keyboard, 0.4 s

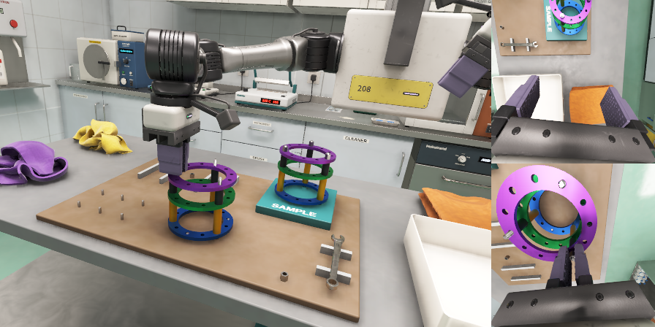R -106 187 483, 0 100 0, -27 0 -96, 9. L 353 22 532, -39 89 22, 51 1 86, 94. Camera 317, 3 34 94, 100 -8 0

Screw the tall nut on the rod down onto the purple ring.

R> d1 e46 x2
